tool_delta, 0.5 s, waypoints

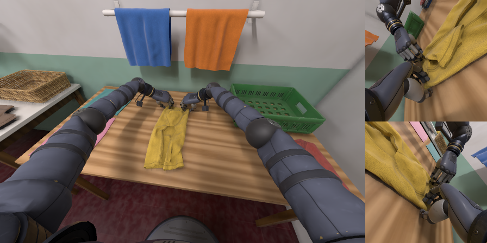R 33 485 591, -6 96 29, -97 -12 20, 21, tips 15 29 124, 21 65 125, 4 66 125, -12 63 122, -28 65 109. L -102 485 621, 13 93 33, -99 10 11, 21, tips 15 -29 124, 21 -65 125, 4 -66 125, -12 -62 121, -28 -64 109. Base. Head 8 45. Camera 502, 0 71 71, 100 0 0

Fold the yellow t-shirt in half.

R500500505500500500483t501510498i500493498m500495499r500497500l500496500 L500501504500500500482t501489498i500508499m500504499r500504500l500503500 B500500500
